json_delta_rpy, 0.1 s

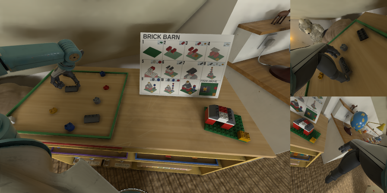R 455 -355 199, 0 0 -100, 100 0 0, 96, tips 15 -12 123, 21 106 124, 4 106 125. L 385 625 42, 0 0 -100, 60 -80 0, 77, tips 15 -1 124, 24 -92 125, 6 -93 125. Base. Head 32 49. Camera 230 41 456, 56 35 -76, 53 -85 0

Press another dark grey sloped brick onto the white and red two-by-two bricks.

{"left": {"position": {"x": 0.3, "y": -0.4, "z": -5.5}}}
